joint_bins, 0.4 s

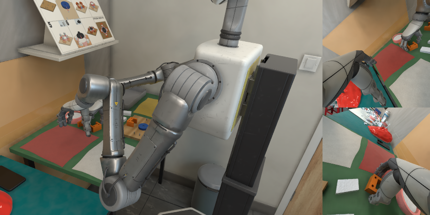R joints 55 28 -66 85 73 -50 -20, 640 23 25, 0 0 -100, 19 98 0, 65, tips 12 10 134, 26 91 135, 7 92 135, -11 43 72. L joints 14 20 -11 143 13 -116 28, 487 264 196, 0 0 -100, -100 0 0, 104, tips 9 10 133, 25 -112 135, 6 -113 135, -11 -113 131. Torso joints 759. Base. Camera -119 771 696, 40 -79 -46, -86 -50 10

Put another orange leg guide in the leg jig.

129 127 128 125 132 127 123 158 128 129 128 128 127 128 128 128 128 128 128 128 128 128 128 128 128 128 128 255 128 128 128 128 128 128 128 128 128 128 128 128 128 128 128 128
